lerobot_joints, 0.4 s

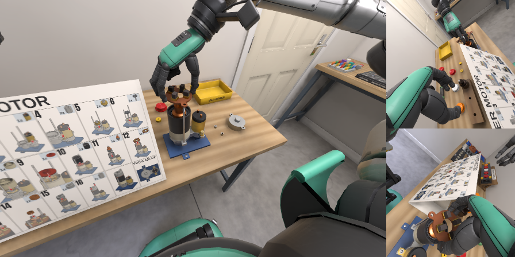R joints 133 58 -108 109 135 -68 -46, 424 -123 227, 2 -1 -100, -1 100 -1, 67, tips 15 6 124, 24 88 125, 6 87 125, -10 43 56, -22 42 51. L joints 107 51 -60 81 117 -99 -37, 495 213 338, 1 0 -100, -18 98 0, 41, tips 15 -19 124, 24 -75 126, 6 -75 126, -10 -40 66, -21 -39 59. Torso joints 232. Base. Camera 137 -33 421, 60 -30 -75, -39 -92 5
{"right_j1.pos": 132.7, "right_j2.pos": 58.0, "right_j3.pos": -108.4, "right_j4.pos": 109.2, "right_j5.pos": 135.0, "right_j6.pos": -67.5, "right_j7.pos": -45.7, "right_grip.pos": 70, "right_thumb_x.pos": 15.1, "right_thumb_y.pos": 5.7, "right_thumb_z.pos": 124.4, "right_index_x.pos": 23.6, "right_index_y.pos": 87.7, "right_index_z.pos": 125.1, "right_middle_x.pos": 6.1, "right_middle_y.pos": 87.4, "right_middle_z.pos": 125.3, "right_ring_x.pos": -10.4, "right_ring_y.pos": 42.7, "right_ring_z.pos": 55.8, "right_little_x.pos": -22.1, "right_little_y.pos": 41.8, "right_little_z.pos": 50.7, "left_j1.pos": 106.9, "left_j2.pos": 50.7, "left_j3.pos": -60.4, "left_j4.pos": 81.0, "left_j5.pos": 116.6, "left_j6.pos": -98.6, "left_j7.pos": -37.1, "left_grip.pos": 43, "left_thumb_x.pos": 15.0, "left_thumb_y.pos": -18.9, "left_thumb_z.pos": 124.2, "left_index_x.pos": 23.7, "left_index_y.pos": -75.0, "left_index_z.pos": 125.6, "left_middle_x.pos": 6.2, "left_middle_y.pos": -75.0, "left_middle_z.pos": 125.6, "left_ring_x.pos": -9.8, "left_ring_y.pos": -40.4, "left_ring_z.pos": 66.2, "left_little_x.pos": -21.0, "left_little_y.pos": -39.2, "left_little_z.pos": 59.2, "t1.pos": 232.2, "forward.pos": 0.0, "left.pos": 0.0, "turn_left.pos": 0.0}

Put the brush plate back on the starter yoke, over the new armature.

{"right_j1.pos": 132.1, "right_j2.pos": 58.2, "right_j3.pos": -108.5, "right_j4.pos": 109.8, "right_j5.pos": 134.4, "right_j6.pos": -66.8, "right_j7.pos": -45.7, "right_grip.pos": 54, "right_thumb_x.pos": 14.9, "right_thumb_y.pos": 15.6, "right_thumb_z.pos": 124.4, "right_index_x.pos": 22.9, "right_index_y.pos": 82.6, "right_index_z.pos": 125.3, "right_middle_x.pos": 6.2, "right_middle_y.pos": 83.4, "right_middle_z.pos": 125.0, "right_ring_x.pos": -10.6, "right_ring_y.pos": 43.0, "right_ring_z.pos": 55.8, "right_little_x.pos": -21.6, "right_little_y.pos": 41.8, "right_little_z.pos": 50.5, "left_j1.pos": 106.9, "left_j2.pos": 50.7, "left_j3.pos": -60.4, "left_j4.pos": 81.0, "left_j5.pos": 116.6, "left_j6.pos": -98.6, "left_j7.pos": -37.1, "left_grip.pos": 43, "left_thumb_x.pos": 15.0, "left_thumb_y.pos": -18.7, "left_thumb_z.pos": 124.2, "left_index_x.pos": 23.6, "left_index_y.pos": -75.3, "left_index_z.pos": 125.6, "left_middle_x.pos": 6.2, "left_middle_y.pos": -75.3, "left_middle_z.pos": 125.5, "left_ring_x.pos": -9.9, "left_ring_y.pos": -40.6, "left_ring_z.pos": 66.3, "left_little_x.pos": -21.5, "left_little_y.pos": -39.5, "left_little_z.pos": 58.9, "t1.pos": 232.3, "forward.pos": -0.1, "left.pos": -0.1, "turn_left.pos": 0.0}
